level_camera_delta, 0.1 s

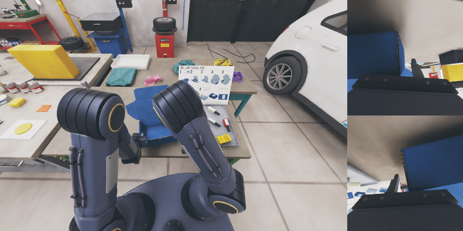R 34 636 406, -20 66 72, -98 -12 -16, 33. L -216 630 355, -15 61 78, -99 -12 -10, 33. Base. Camera 1588, 0 78 63, 100 0 0

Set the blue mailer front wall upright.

R508515503511503503495 L493515498511501503495 B500500500
